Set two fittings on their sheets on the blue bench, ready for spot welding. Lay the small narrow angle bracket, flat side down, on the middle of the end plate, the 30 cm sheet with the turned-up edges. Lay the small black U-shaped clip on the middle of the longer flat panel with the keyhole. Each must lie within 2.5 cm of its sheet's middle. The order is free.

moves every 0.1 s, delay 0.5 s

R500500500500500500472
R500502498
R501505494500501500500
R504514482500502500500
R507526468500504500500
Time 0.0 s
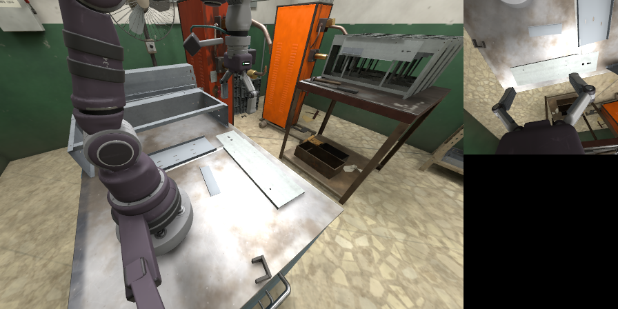C539 R503536338500600500444500583092e465490309

R510538454500506500500
R511545444500508500500
R512549439500509500500
R512551437499509500500
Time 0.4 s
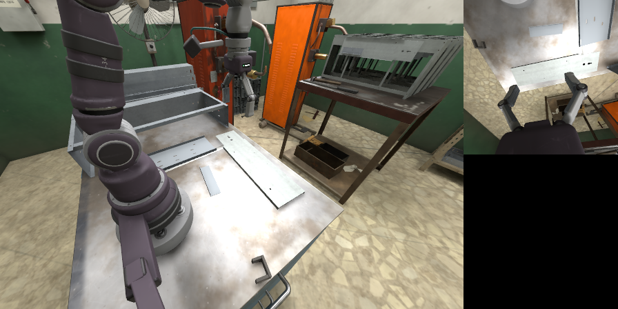C539 R503537337500600500444500583077e465490309

R513552436499509500500
R513552436499509500500
R513551435499509500500
R513551435499508500500
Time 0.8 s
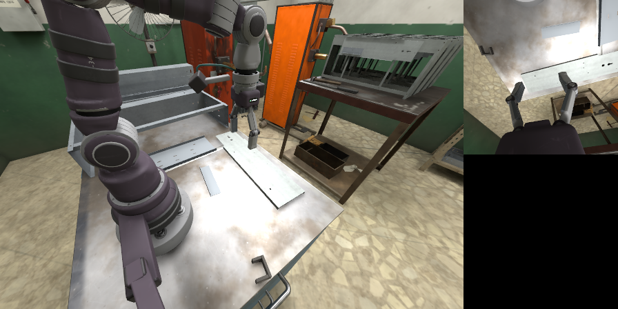C539 R507549322500600501450499587064e464489305

R512550437499508499500
R511547441499508499500
R509538452499506499500
R506526467499504500500
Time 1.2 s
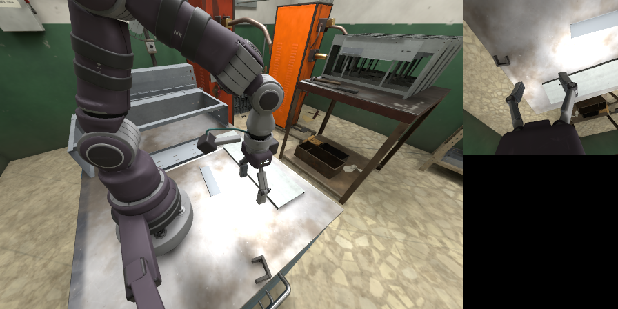C539 R512567301499600501460499592064e472491304

R504515482
R502507492
hold
hold
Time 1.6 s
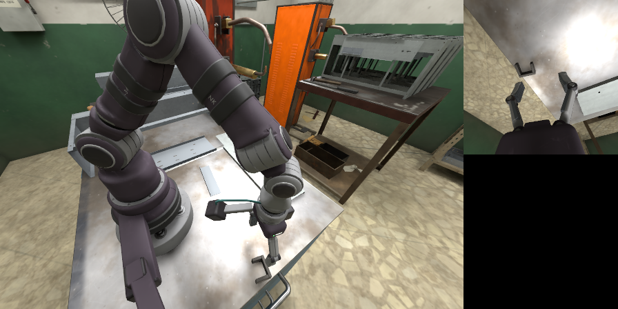C539 R516583281500600501469499595064e486500298

hold
R500501500
R499506499
R497511499500499500500
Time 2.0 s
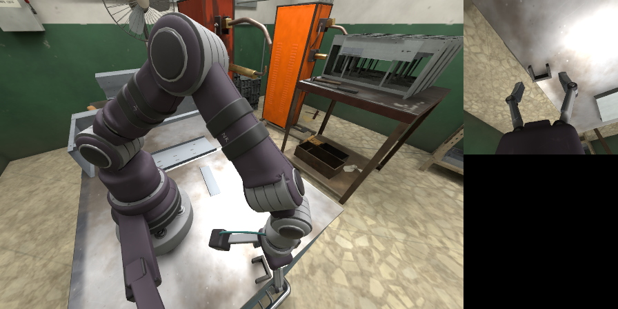C539 R517588275499600501471499596064e491506293

R497514499
R497513500500499500460
R499510500500499500460
R499506500500500500460
R500503500
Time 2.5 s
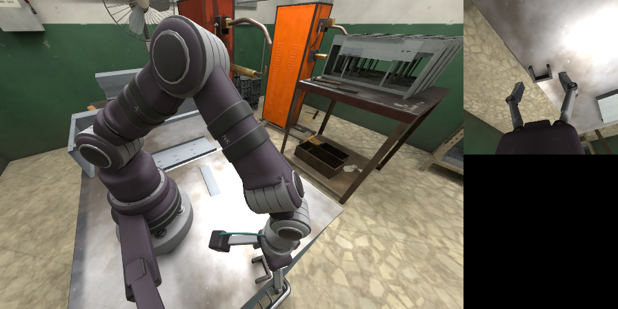C539 R517589274499600500471500596064e491507293

R500501500500500500460
R500501500500500500460
R500500500500500500460
R500500500500500500490
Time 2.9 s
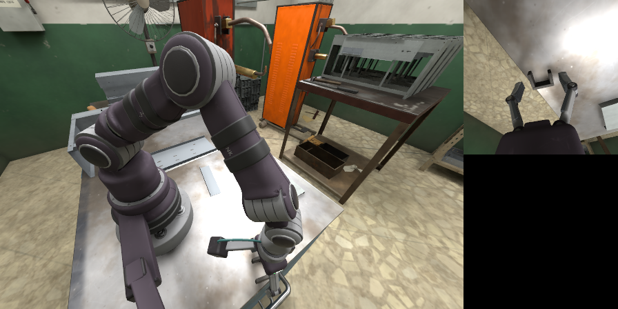C539 R516594274499600500469500595063e493509292

R500498500500500500490
R500489500500500500490
R500478500
R500471500
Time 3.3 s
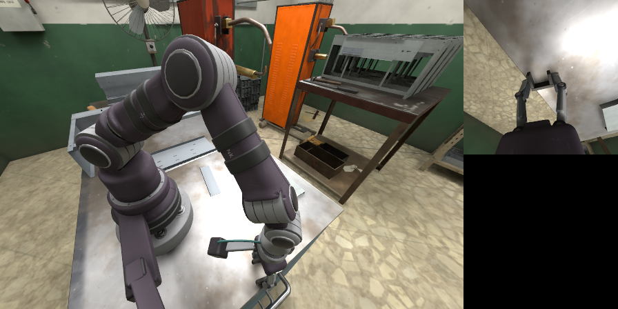C539 R516594274499600500470500595040e493510292

R500471500
R500479500
hold
hold
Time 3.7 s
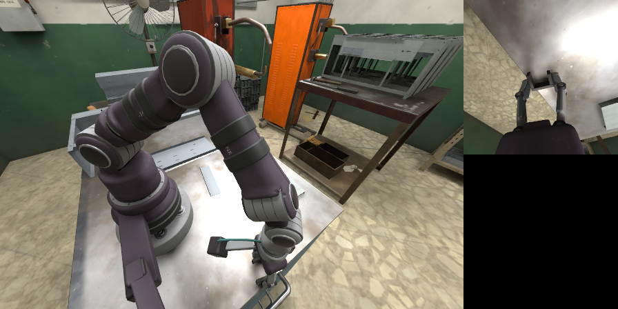C539 R516592274500600500470500595039e493509292

hold
hold
R500500505
R501500513
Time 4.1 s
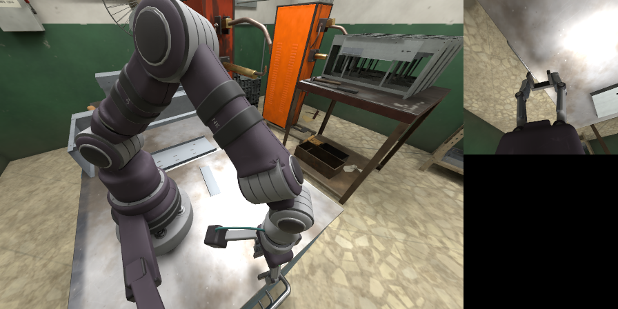C539 R516583274500600500470500595039e489504293

R502500531
R502500550
R503500567
R502500578
R503500583
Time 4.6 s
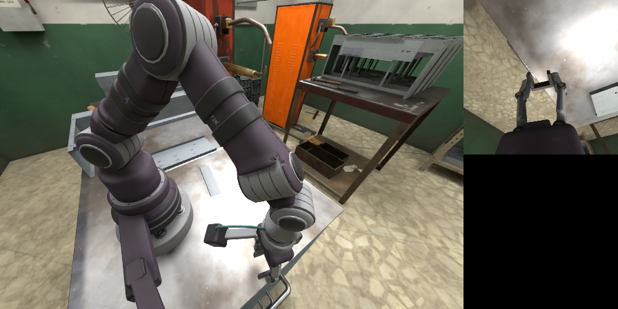C539 R516583274499600500470500595039e489503294

R502500584
R503500585
R502500585
R503500586
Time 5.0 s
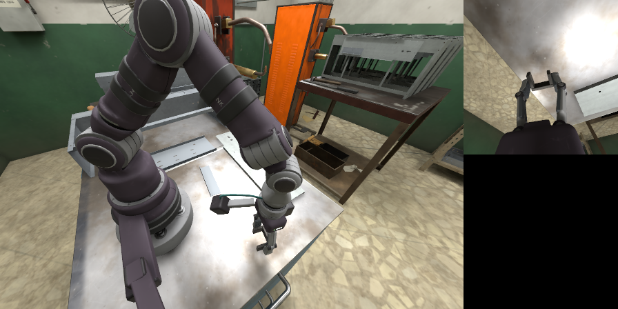C539 R517583289500600500470500595039e487501300

R503500585501500499500
R503502581
R502504574
R501509555
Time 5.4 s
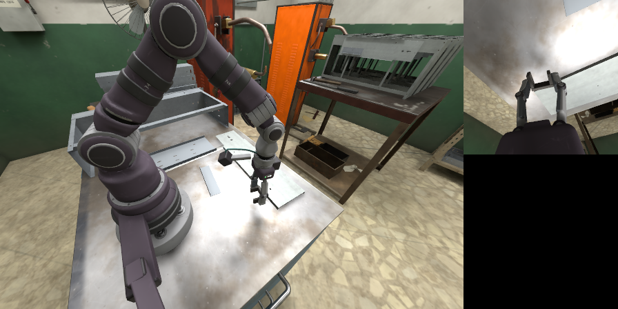C539 R518583316499600500470500595039e486501311

R500513536
R500515518
R501515508
R501513502500500500500
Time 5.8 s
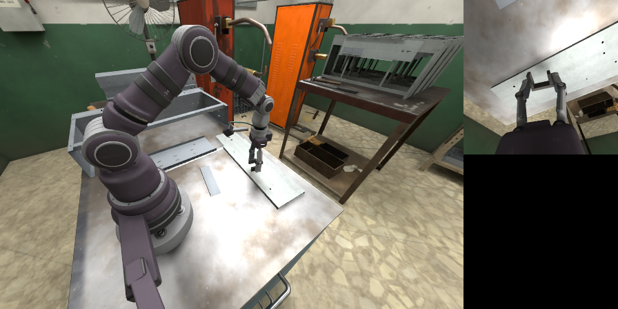C539 R519583344500600499470501595039e487509323

R501510500
R501507500
R500504500
R500502500
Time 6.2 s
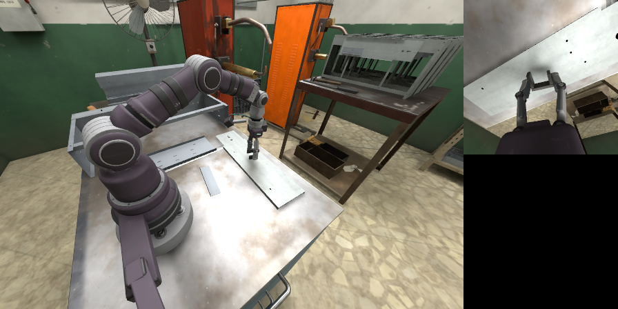C539 R519587359500600500470500595039e487518330

hold
hold
R500501500500500500519
hold
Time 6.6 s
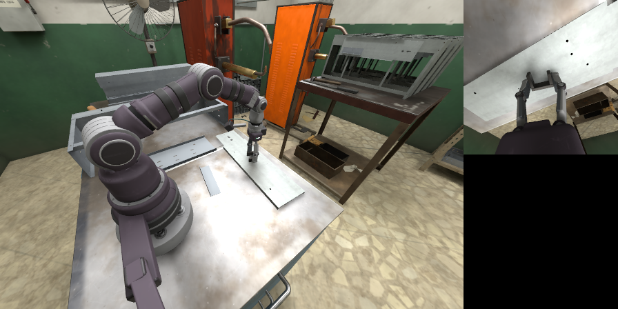C539 R519591360500600500470500595039e488521331

R500500500
R500498500
R500490500
R499481499
R497473498500497500500
R494470496500493500471
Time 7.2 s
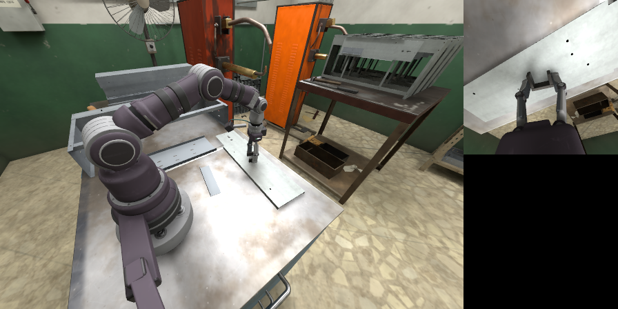C539 R519591360500600500470500595041e488522331

R486476491500483500500
R477484485500472500500
R468493480499462500500
R463497476499456501500
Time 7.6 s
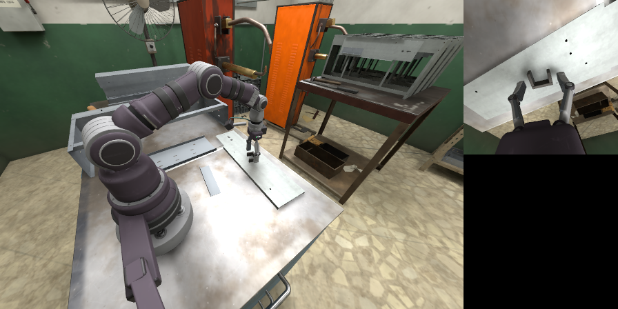C539 R519588360500600500470500595058e488520331

R461499475499454501500
R460500474500453501500
R460501474500452501500
R460502474500452501500
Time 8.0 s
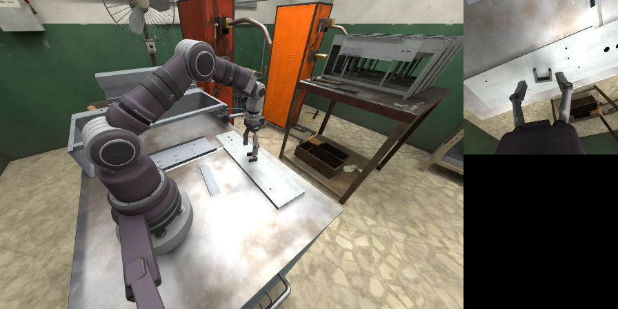C539 R515580357500600501454500589051e484511328

R460506474499452501500
R460512475499452500500
R462517476499454500500
R466519478500458500500
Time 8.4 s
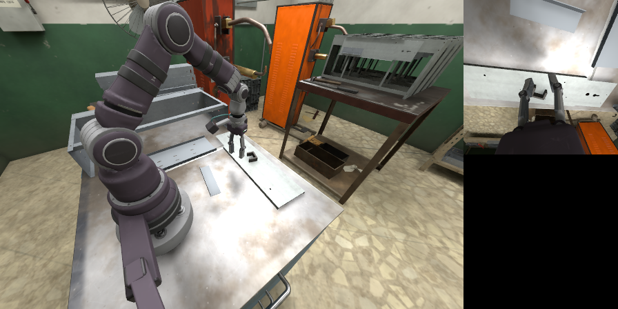C539 R503579349500600500416500555029e476501325

R474516483500469501500
R483512489500480501500
hold
hold
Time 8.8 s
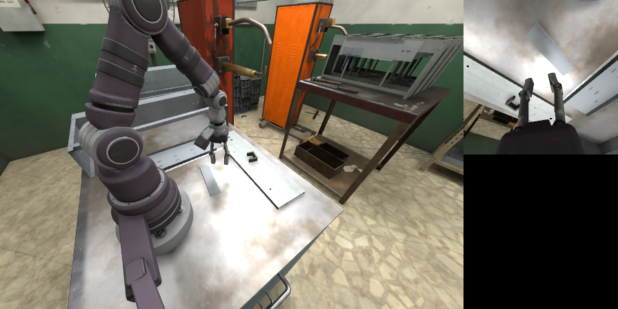C539 R489581341500600500400500502029e469495321

hold
hold
R499506500500498500500
R499512500500497500500
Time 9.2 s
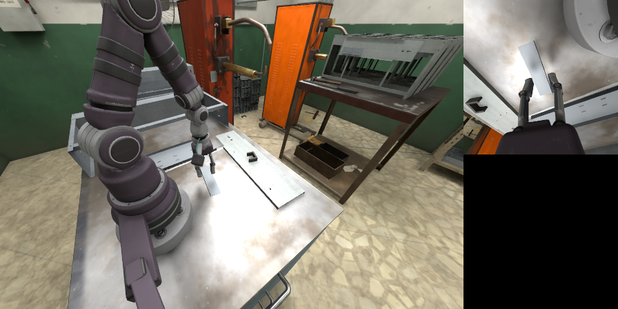C539 R480587334500600500407500463029e468495322

R498515500500497500500
R499514500500498500471
R499510500
R500506500
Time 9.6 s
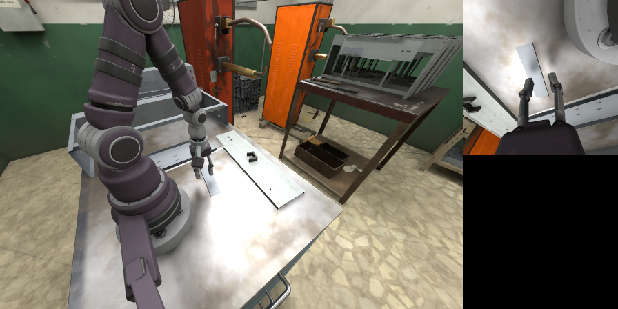C539 R479587334500600500408500460029e468495322

hold
hold
hold
hold
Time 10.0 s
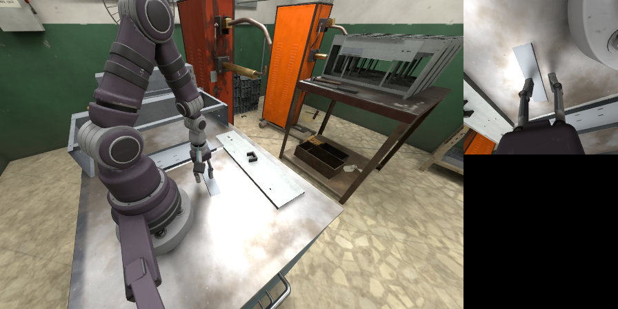C539 R479592334500600500410500457029e470498325

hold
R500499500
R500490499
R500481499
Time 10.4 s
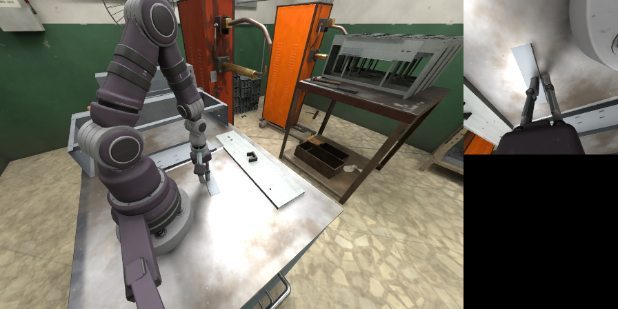C539 R479593334500600500410500457003e471499327

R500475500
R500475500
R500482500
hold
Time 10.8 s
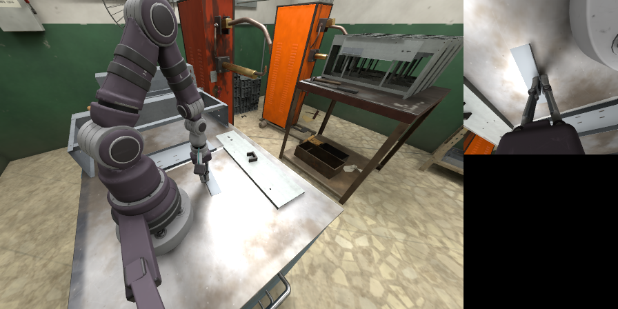C539 R479593334500600500410500457001e471499327

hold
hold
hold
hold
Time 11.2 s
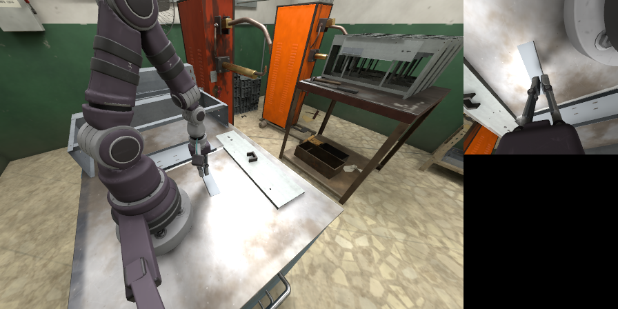C539 R479585334500600500410500457001e467494321

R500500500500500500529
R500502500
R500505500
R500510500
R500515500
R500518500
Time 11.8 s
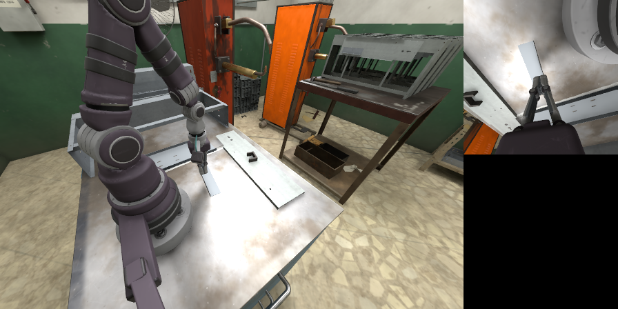C539 R479584334500600500410500457000e466493319

R500519500
R500516500
R500512500500499500471
R500508500
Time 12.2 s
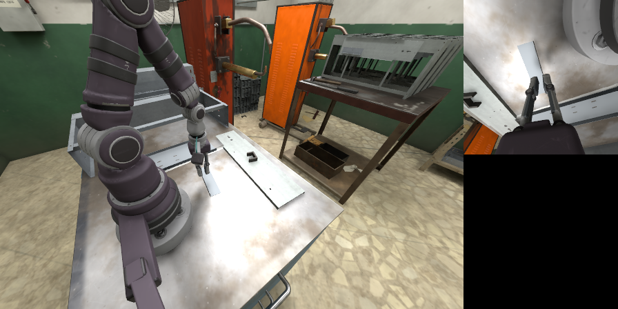C539 R479585334500600500410500457014e467494320

R500505500
hold
hold
hold
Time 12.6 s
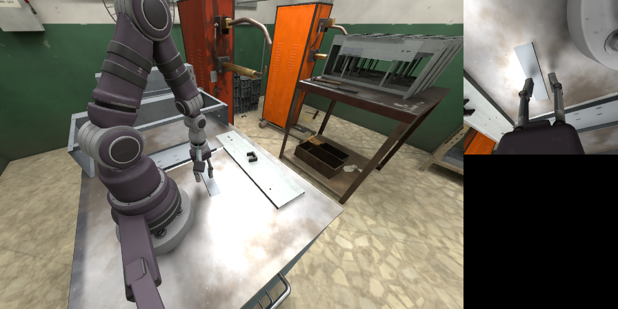C539 R479591334500600500410500457029e470498325

hold
hold
R501498500
R500490500
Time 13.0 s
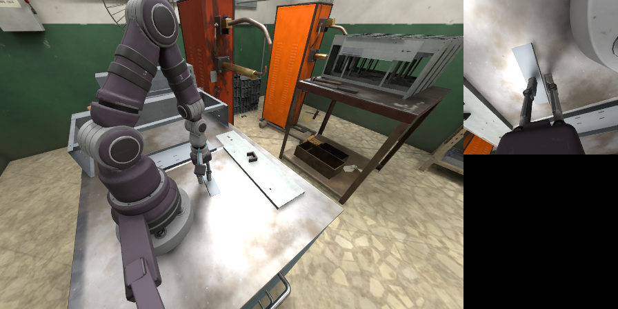C539 R479593334500600500410500456016e471499327

R500481500
R500475500
R500475500
R500483500
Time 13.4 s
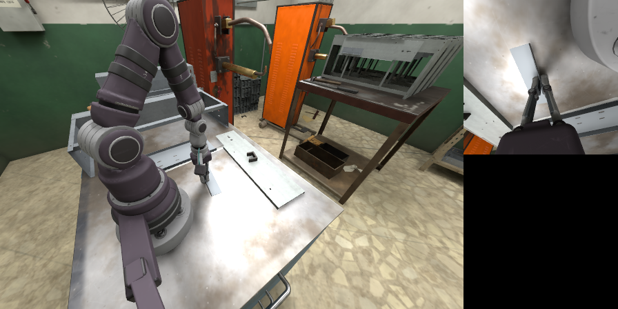C539 R479593334500600500410500456001e471499327

R500491500
hold
R500499500
hold
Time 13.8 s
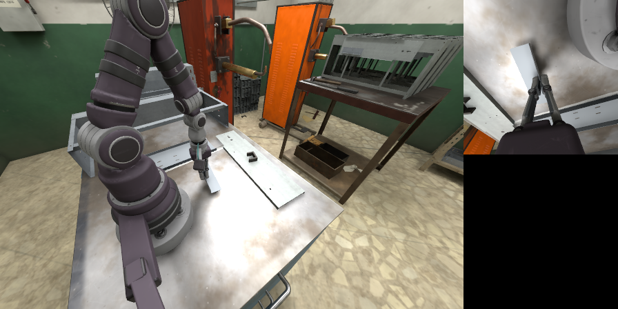C539 R479588334500600500410500456001e468496323

hold
R498500503500503500500
R495500507500508500500
R487500518500518500500
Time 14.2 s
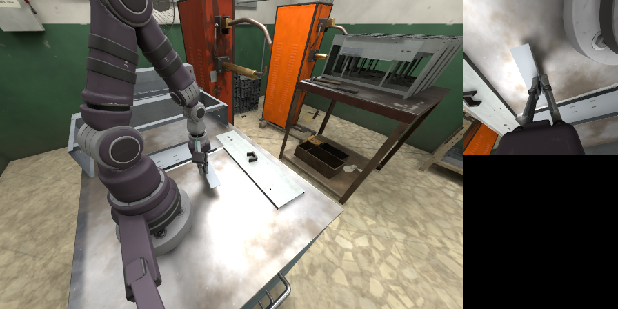C539 R479584334500600500410500456001e466493319

R480500529500529500500
R472500538500538500500
R467500543500544500500
R462500544501547500500
R459500543501548500500
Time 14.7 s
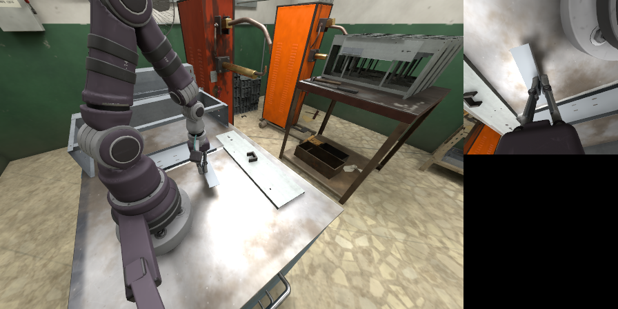C539 R478584335500600500408500461001e466493319

R457500541501549500500
R455500539501548500500
R456502535501546500500
R458505530501542500500
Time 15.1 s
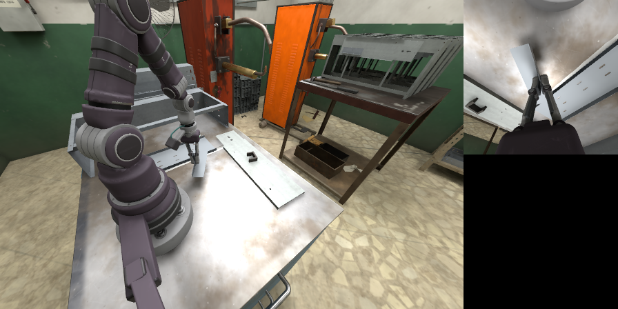C539 R469584348500600499400500504001e463495324

R469510522501532501500
R480514514501520501500
R490516507501510500500
R496516503500504500500
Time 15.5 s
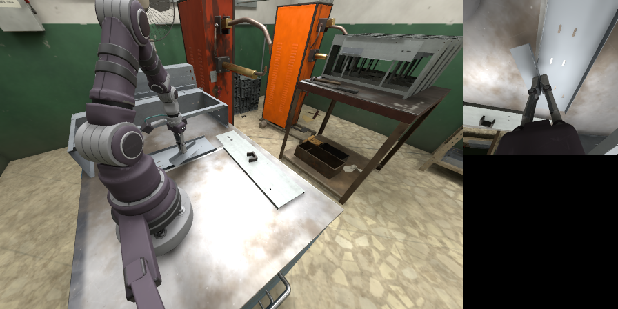C539 R454584361501600499417501556001e458499331

R499513501
R500511501
R500507500
R500504500
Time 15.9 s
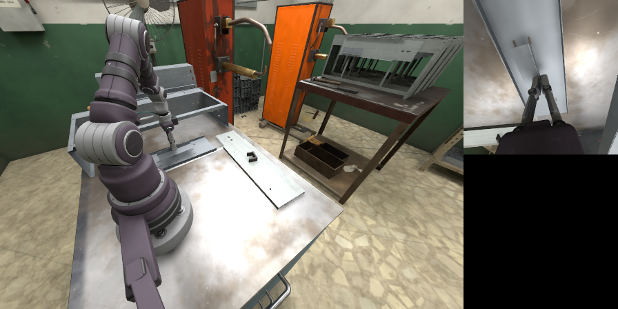C539 R444587368500600500441500581001e454505337

R500502500
hold
hold
hold
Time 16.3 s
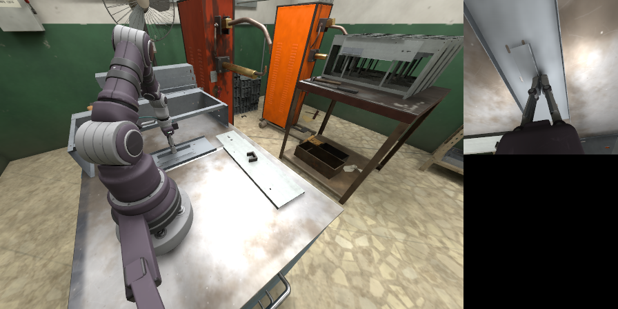C539 R443592368500600500443500582001e454508340

R500500500500500500514
R500499500
hold
R500498500
R500490500
R501479498500500500540
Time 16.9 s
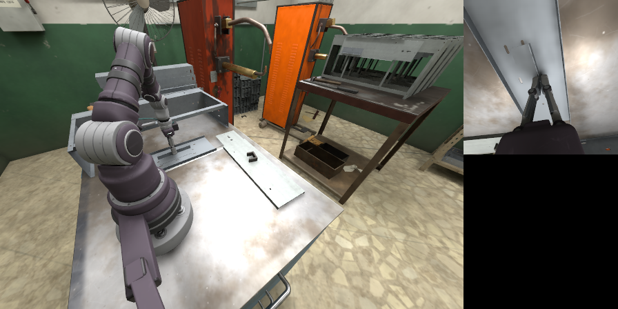C539 R443593369500600500443500582001e454509340

R504464493500500500540
R508454486500500500540
R512450479500500500540
R514453476500500500536
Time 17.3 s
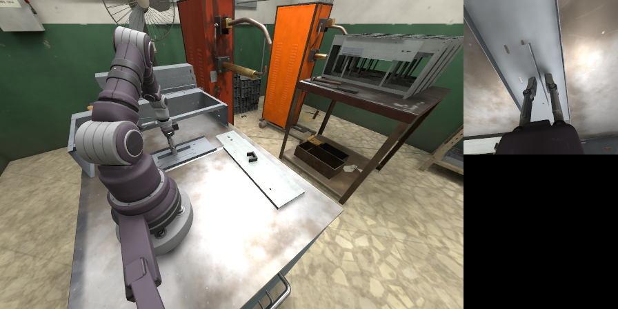C539 R443592369500600500443500582020e454509340

R512463478
R510475483
R506486489
hold
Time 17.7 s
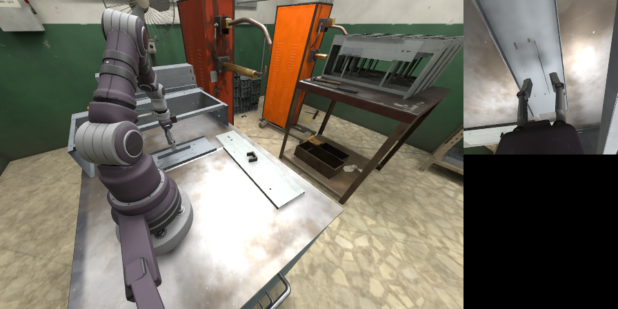C539 R445582367500600500443500582039e455502334

hold
hold
hold
hold
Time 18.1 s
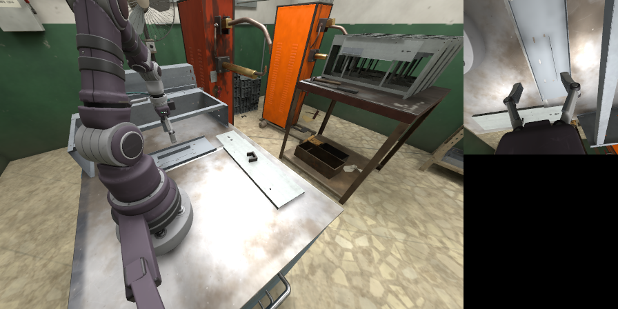C539 R449569360500600501443499582074e456493322

hold
hold
hold
hold
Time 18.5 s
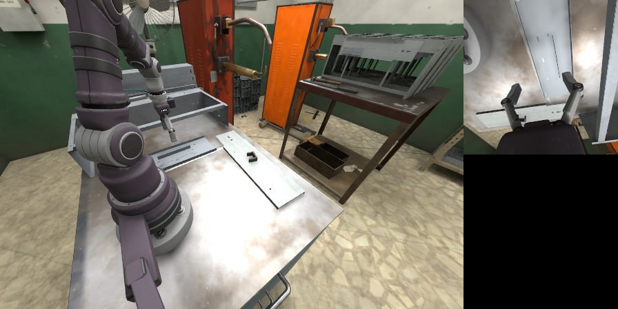C539 R449567358500600500443500582075e456492320

hold
hold
hold
hold
